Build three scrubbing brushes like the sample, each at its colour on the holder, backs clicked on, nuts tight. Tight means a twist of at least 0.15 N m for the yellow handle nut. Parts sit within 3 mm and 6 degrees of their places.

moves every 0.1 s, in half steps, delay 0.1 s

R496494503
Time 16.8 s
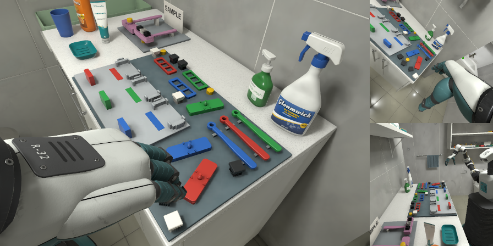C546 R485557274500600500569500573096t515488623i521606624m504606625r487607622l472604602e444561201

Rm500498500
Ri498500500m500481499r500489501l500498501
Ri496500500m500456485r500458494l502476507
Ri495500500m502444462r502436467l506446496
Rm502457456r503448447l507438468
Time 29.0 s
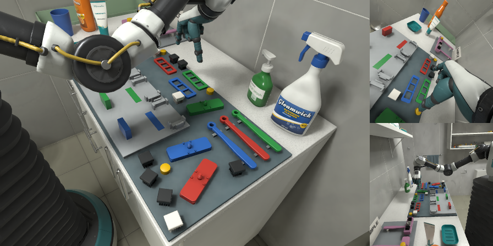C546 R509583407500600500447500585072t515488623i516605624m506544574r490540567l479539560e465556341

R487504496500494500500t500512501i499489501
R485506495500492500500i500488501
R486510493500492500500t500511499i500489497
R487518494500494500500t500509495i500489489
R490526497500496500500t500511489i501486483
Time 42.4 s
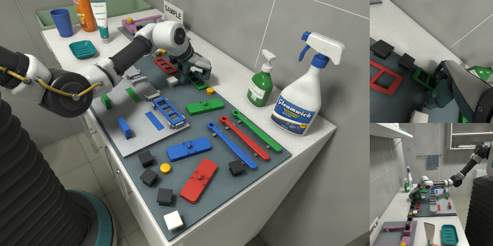C546 R516619418500600500586500551029t516517607i516578608m506544574r490540566l478539560e439579349

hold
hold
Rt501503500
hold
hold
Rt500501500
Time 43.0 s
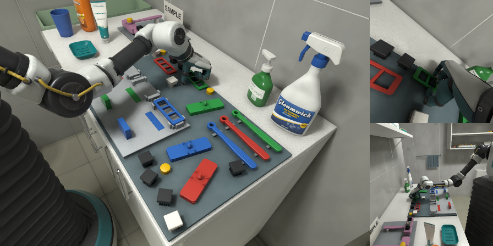C546 R516619418500600500586500551024t517522607i516578608m506544574r490540566l478539560e439579349

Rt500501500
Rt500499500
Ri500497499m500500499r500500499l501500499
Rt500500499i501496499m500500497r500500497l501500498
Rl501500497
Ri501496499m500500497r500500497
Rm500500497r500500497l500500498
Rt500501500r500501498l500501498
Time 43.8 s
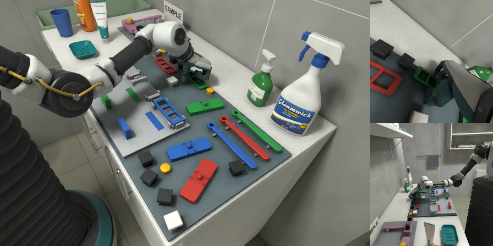C546 R516619418500600500586500551023t517522606i517577607m506544571r490540563l479539557e439579349

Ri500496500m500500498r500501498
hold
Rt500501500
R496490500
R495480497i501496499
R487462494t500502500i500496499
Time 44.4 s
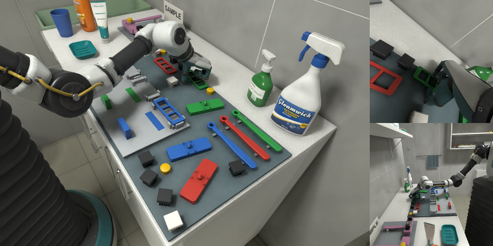C546 R516619418500600499586500551021t517523606i516575607m506544568r490541561l479540555e439579349

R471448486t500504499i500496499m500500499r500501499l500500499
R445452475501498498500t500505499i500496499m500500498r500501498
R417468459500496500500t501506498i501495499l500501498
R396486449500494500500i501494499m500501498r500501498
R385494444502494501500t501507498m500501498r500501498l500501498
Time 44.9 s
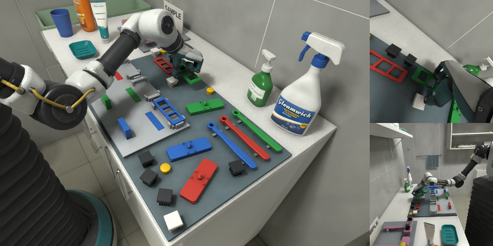C546 R506610413501600500585499552020t517524606i517573607m506544567r490542559l478540554e435584341

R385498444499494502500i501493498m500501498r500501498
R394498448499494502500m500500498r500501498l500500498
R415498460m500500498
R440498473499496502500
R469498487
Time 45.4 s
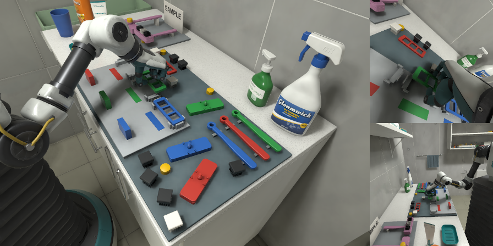C546 R479609400501600501583499556020t517524606i517573607m506545564r490543557l478541551e417593326

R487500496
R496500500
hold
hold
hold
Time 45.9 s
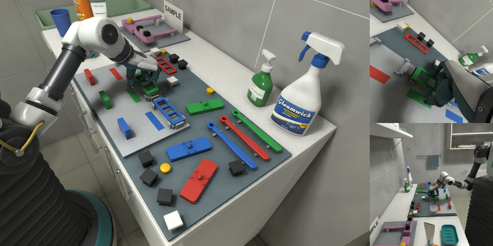C546 R475609398500600500582500557020t517524606i517573607m506545563r490543556l478541551e414594324

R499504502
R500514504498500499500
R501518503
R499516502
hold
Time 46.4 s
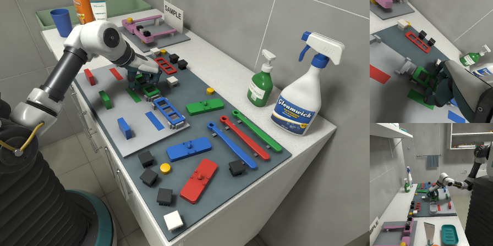C546 R476612398501600499582500557020t517524606i517573607m506545563r490543556l478541551e413594324

R497504501
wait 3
Rt500504499i500496499
Rt500501500i500499500
Rt500498500i500502500
Rt499496500i500504500
hold
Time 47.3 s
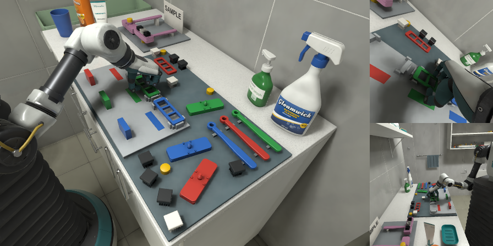C546 R476613398501600500582500557021t517523606i517574607m506545563r490543556l478541551e413594324

Rt500497500
Rt500497501m500499505r500498504l500500503
Rm500498507r500499504l500499503
Rt500498501m500498508r500498506l501498506
Rm500500506r500500504
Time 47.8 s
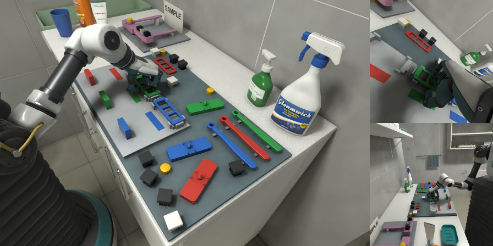C546 R476614398501600499582500557027t516518607i517577607m506543567r490542559l478541553e412594324

R499496502t500499500m500501504l500500503
Rr500500502l500500502
R497492501l500500502
R497484501m500500501r500500502
R497468501r500499501
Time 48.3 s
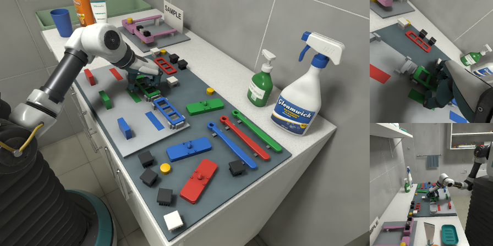C546 R476613398501600499582500557029t516517607i517577607m506544573r490541564l478539558e413594324

R498454499r500499501
R498452499r500499501
R499462502
R499476502
R497488501
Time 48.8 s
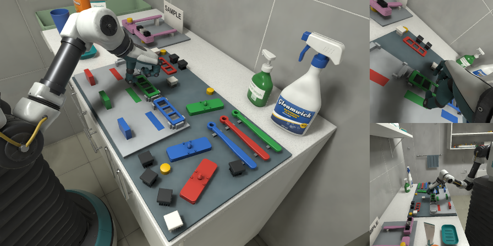C546 R476604398501600500582500557029t516517607i517577607m506544574r490540566l478539559e416593327

hold
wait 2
Rt500499501i499501503m500500501
Rt501495508i500507511m499501512
Rt502487515i502517517m499514534
Rt499477515i506524513m499544547
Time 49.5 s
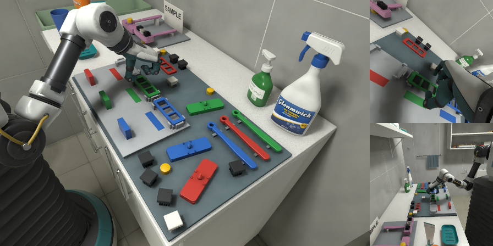C546 R476603398501600499582500557031t517515609i516580611m506543577r490540566l478539559e416593327

Rt499477509m501558538
Ri503507501m501547517
Rt499493499i503504500m501526502
hold
hold
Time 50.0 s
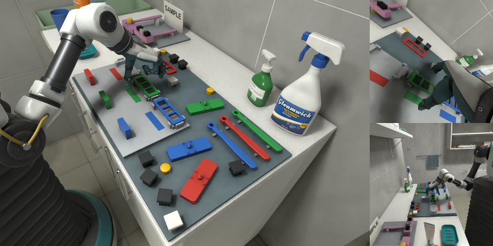C546 R476603398501600499582500557096t516489623i522604624m506602626r490540566l478539559e416593327

hold
Rm500501500
hold
R501498498t499510501i500495501m500494500
R507498490500508500500t499517501i500488501m500488500
R519496476500518500500t500516501i500487501m500488500
R538496454500534500500t500513500i500488500m500488500
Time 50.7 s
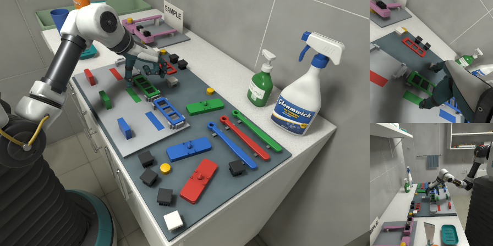C546 R477603398501600500583500556089t515497624i523600625m506600625r490540566l478539559e417593326

R558498433500550500500t500514500i500488500m500488500
R575498416500562500500t500515500i500488500m500488500
R583498405500570500500t500507500i500488500m500488500
R583496403498574499500t500504500i500489500m500488500
R583496403498574499500t500502500i500495500m500495500
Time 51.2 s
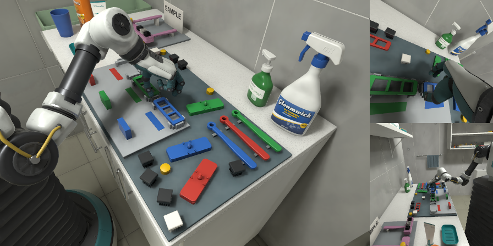C546 R492603380500600500599500514049t515518624i523581626m506582625r490540566l478539559e432587312

R584496406499574497500i500496500m500495500
R585496404501574498500t500503500
R583496403500574500500i500497500
R586496402500574500500i500499500
R585496404498574499500t500504499i500497499m500497499r500500499
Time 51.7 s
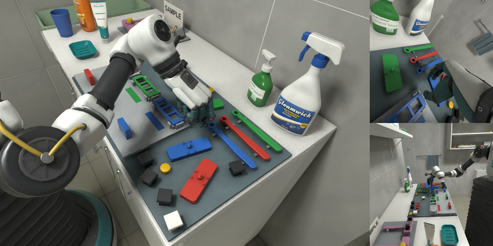C546 R514603354500600500587500450038t515520624i523573626m506573625r490540566l478539559e452570298

R582494406498572499500t500501500i501500500m501500500r499500500
R574494414498566499500t500499500i500501500
R567496424499558497500m500501500r500500501
R548502443499544497500t500499500
R526506466500526500500
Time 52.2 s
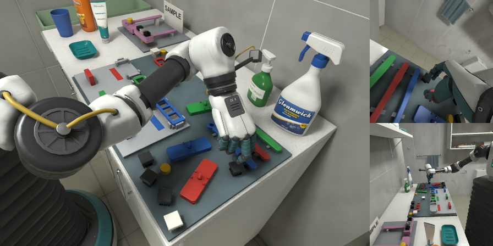C546 R535603330500600500542500409037t515521624i524573625m507573625r490540566l478539559e462560301

R509506487500512500500
R500500496
hold
hold
hold
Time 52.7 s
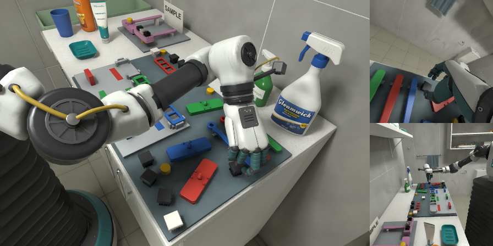C546 R539604325500600500530500405037t515521624i523573625m506572625r490540566l478539559e463560305

B498500502
B492501506
B488501509
B491500506
hold
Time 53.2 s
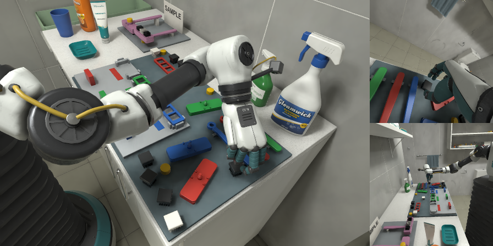C546 R538604327499600500532500405037t515521624i523573625m506572625r490540566l478539559e462560305

hold
hold
hold
hold
hold
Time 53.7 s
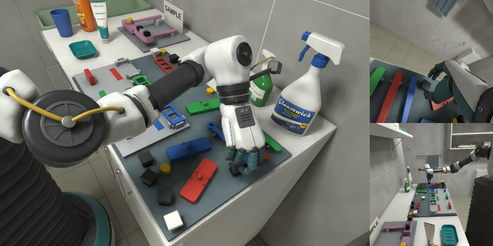C546 R538604326500600500532500405037t515521624i523573625m506572625r490540566l478539559e462560304

hold
hold
hold
hold
hold
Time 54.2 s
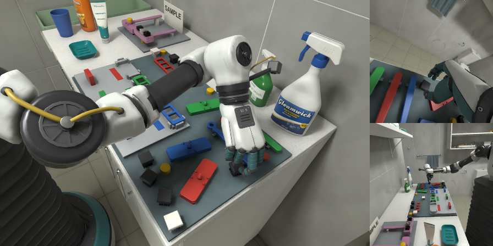C546 R538604326500600500532500405037t515521624i523573625m506572625r490540566l478539559e462560304

R499496502
hold
hold
hold
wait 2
R495502497
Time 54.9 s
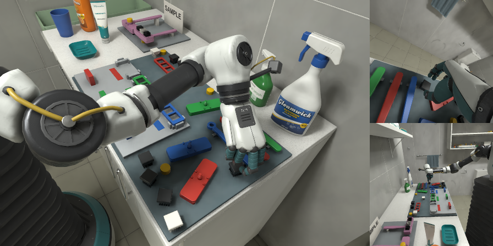C546 R538604326500600500532500405037t515521624i523573625m506572625r490540566l478539559e462560305

R491510496501502498500
R493520496
R496524498
R497522501
R497516501
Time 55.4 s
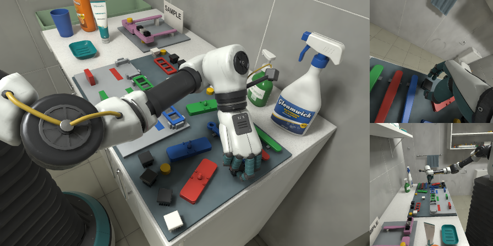C546 R537609325500600500531500405037t515521624i523573625m506572625r490540566l478539559e460561304

R497506501
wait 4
R496496500
hold
hold
hold
Rt500511500i500488500m500489500
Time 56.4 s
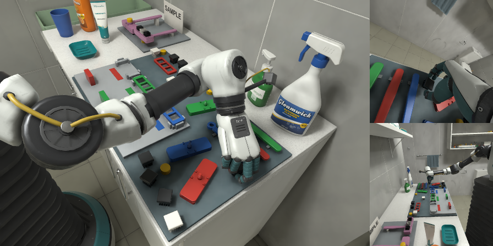C546 R537611325500600500531500405037t515521624i523573625m506572625r490540566l478539559e460563305

hold
Rt500503500i500499500m500499500
Rt501513497i499497498m500497498r500500498l501500499
Rt503526491i498491496m499491495r500500497l501500497
Rt504532488i498484495m499485494
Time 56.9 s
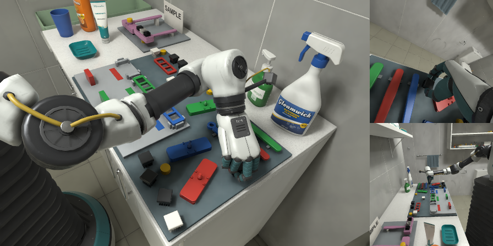C546 R537611325500600500531500405025t515528624i523568625m506568625r490540565l479539559e460562305

Rt503529488r500500497
Rt503530488i498482494m500483493r500500497l500500498
Rl501500498
Rr500500497l501501498
Rm499484494r500500497l500501498
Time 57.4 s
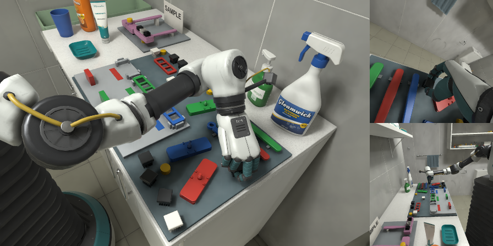C546 R537611325500600500531500405023t515529624i523567625m507567625r490540561l479539555e460562305

hold
Rr500501497l500500498
R496492500500498500500
R488480510497492501500i499483495l500501498
R478466523497482501500
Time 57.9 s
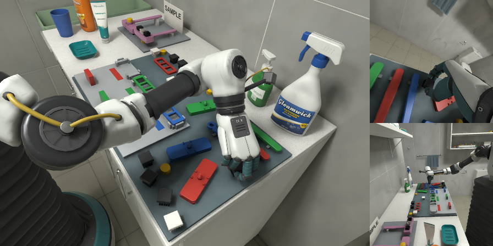C546 R537610325500600500532500405023t515529624i523567625m506567625r491541557l479540552e460562305

R458448544497464501500r499501499
R440438564496448500500
R425450579493436501500
R419472587493430501500t503531487m499484493r500502499
R417490591493428501500
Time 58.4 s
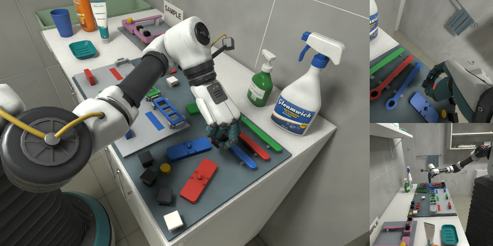C546 R524599340501600495568496426023t515529624i524566625m506567625r490542556l478541551e458561296

R419498592493430501500
R419498592494428499500
R420498590495428497500
R418498589495428497500
R417498591495428497500
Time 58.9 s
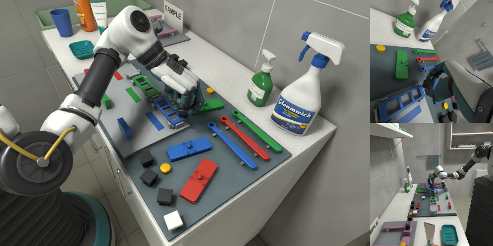C546 R503598363506599491598492482023t515529624i524567625m506567625r490543556l478541551e444577302

R418498589495428496500
R417500588496428494500
R421500584498432495500
R431498573498440495500
R448498555499454497500
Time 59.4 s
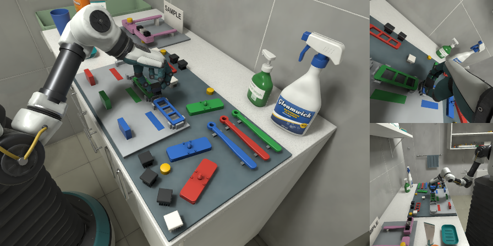C546 R484598385516599494590488542023t515529624i524567625m506567625r490543556l478541551e421591316

R468498533499470497500
R485498517
R495498506500496500500
hold
hold
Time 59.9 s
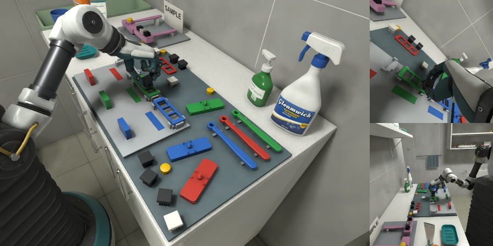C546 R478598392518598497580487558023t515529624i524567625m506567625r490543556l478541551e413594321

hold
hold
hold
R497500501
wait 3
R504506502
R505514503500498500500
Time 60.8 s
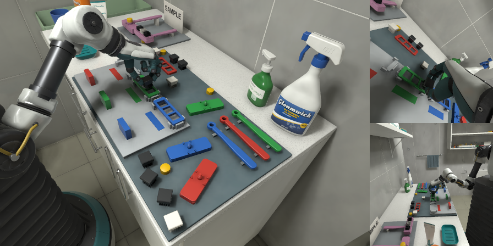C546 R478599392518598497580487558023t515529624i524567625m506567625r490543556l478541551e413594321

R505516503
R502510501
R496506500
R492504503
R495504502501500503500
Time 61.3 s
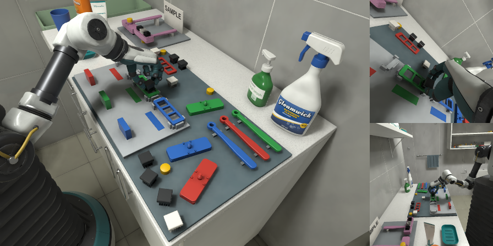C546 R479602392518598497580487559023t515529624i524567625m506567625r490543556l478541551e413594319

R500506500501500507500
R505510498502500514500
R507512499504500520500
R507510499504500520500
R506508501503500517500
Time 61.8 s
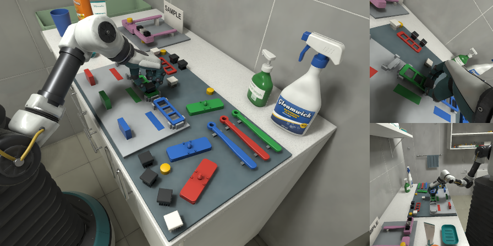C546 R480605392507600499581495559023t515529624i524567625m506567625r490543556l478541551e419592316

R502504501503500513500
R500502500
hold
R497502501
Rt505531487
hold
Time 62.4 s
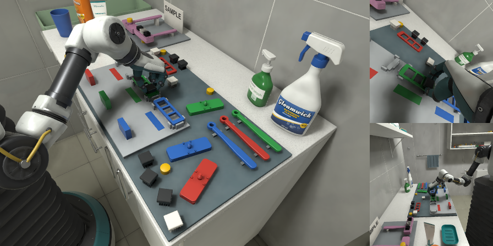C546 R480606392500600501581499558023t515529624i524566625m506566625r490543556l478541551e425590313

hold
Rt501516495i498491498m500492497
Rt499500500i500499500m500500501
Rt499498500i500502500m500502500
Rt499497500i501504500m500505500
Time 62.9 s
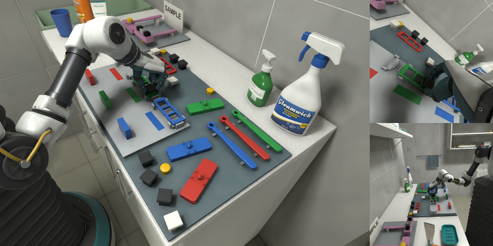C546 R480606392500600501581499558024t516527624i524567625m506566624r490543556l478541551e425590313

Rt500494500i500507500m500508501r500499502l500499502
Rt500494500m500509501r500497503l501497503
Rt500496500i499502500m500509502r500499505l500498505
Rt500499500m500504501r500499503l500499503
Rm500498500r500501505l500500502
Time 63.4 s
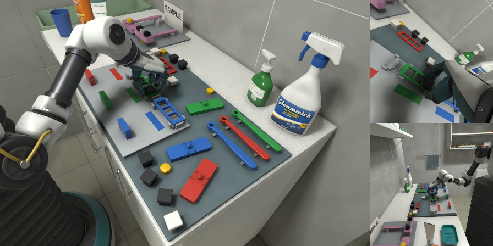C546 R480607392500600501581500558039t515520624i524574626m506575625r490541559l479539554e425590313

Rt500501500r500499505l501500502
Rm500497500r500499505
hold
Rl500500502
R499494502500498500500
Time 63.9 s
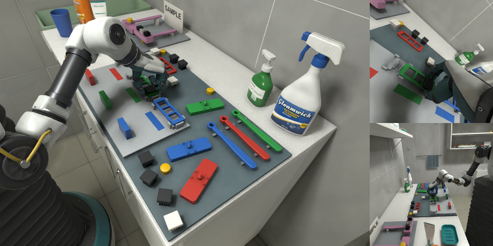C546 R480607392500600501581500558037t515521624i524573625m506574626r490540566l479539557e424590313

R502484501500492500500
R509470500500480500500l500500501
R519452498500464500500
R526440497500448500500
R530450497500436500500
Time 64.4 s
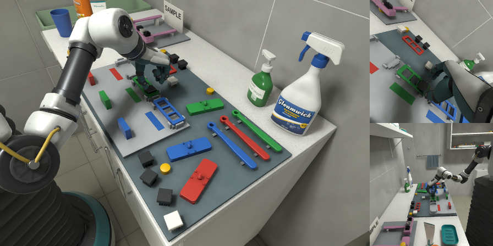C546 R483600392500600501569500573037t515521624i524573625m506573626r490540566l478539559e434585307

R533468496500430500500
R535484497500426500500
R534490499502426501500
R536496500502424501500
R538498499500424500500
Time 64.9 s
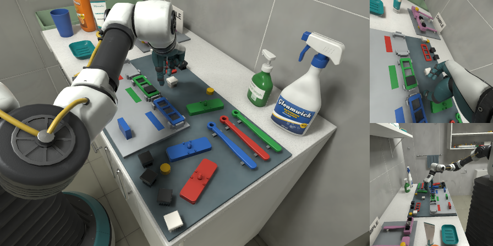C546 R492595390500600500512500599037t515521624i524573625m506573626r490540566l478539559e460557293

R537510498500428500500
R534530499502430501500
R524542501502442501500
R515538501500458500500
R507524499501476498500
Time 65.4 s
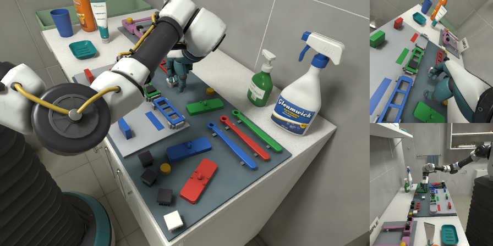C546 R501602390499600500456499590037t515521624i524573625m506573626r490540566l478539559e462560309

R501510498
hold
R496496498498500499500
hold
R497498501500500500500
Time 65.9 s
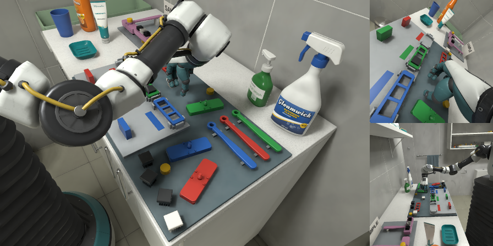C546 R502604390500600500449500586037t515521624i524573625m506573626r490540566l478539559e461562314

hold
hold
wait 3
R498494499
hold
hold
